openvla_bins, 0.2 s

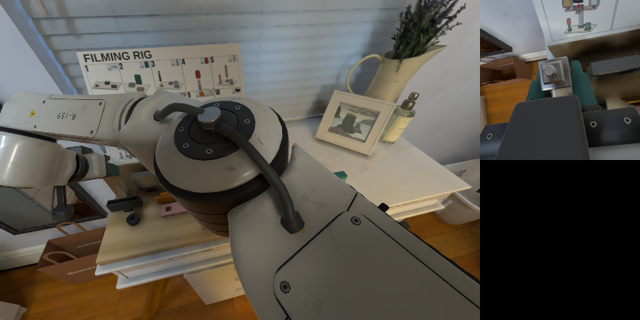R -353 31 488, -14 13 98, 97 -16 16, 30. Base. Head 4 44. Camera 1253, 0 -72 -70

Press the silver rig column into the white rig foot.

128 118 118 128 128 128 43 128 128 128 128 128
